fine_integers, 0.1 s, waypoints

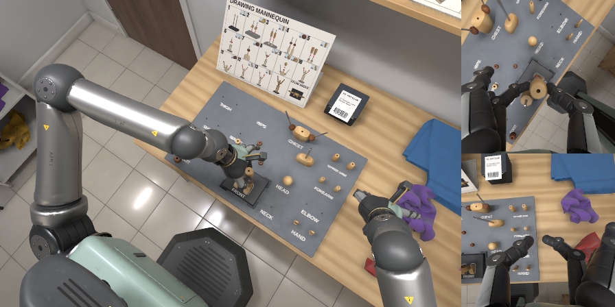R 586 -358 265, 51 1 -86, -1 -100 -1, 13, tips 0 -16 144, 23 102 129, 0 15 146, -23 99 132. L 478 -27 230, 17 -30 -94, -87 -49 0, 23, tips 0 21 144, 23 -78 145, 0 -20 146, -23 -84 143. Base. Camera 304 -163 1049, 22 25 -94, 55 -83 -9
58622,-35758,26543,-30211,185,-8256,1333,0,-1644,14435,2303,10246,12924,0,1459,14624,-2303,9891,13245,47831,-2714,22969,25312,-14846,4449,2301,0,2113,14436,2303,-7802,14472,0,-1958,14595,-2303,-8365,14330,0,0,0

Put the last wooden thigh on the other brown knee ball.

58599,-35679,26582,-30203,69,-8271,1353,0,-1660,14432,2303,10270,12968,0,1448,14619,-2303,10196,12953,47793,-2717,19313,25412,-14485,4570,835,0,874,13973,2303,-7841,14460,0,-62,13900,-2303,-8823,13922,3,6,0
